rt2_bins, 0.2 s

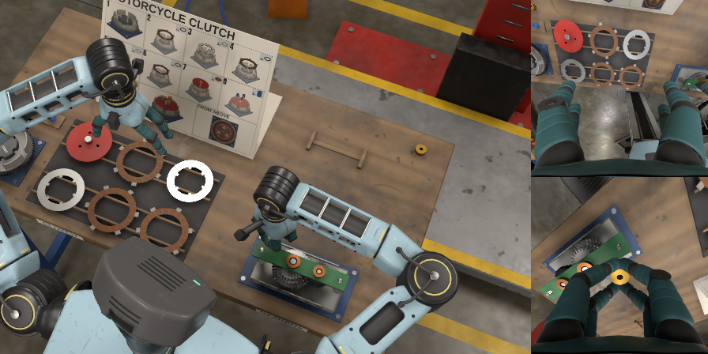R 383 -102 121, 1 0 -100, 62 78 0, 0, tips 19 -5 131, 19 6 131, -19 6 131, -19 -5 131. L 432 200 308, 0 0 -100, 0 -100 0, 112, tips 19 66 131, 19 -66 131, -19 -66 131, -19 66 131. Base. Camera -135 -223 1466, 43 12 -90, 29 -96 1

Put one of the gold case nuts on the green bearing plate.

0 122 133 125 128 128 138 255 128 128 128 128 128 128 128 128 128 128 128 128 128 128 128 128 128 128 0 128 128 128 128 128 128 128 128 128 128 128 128 128 128 128
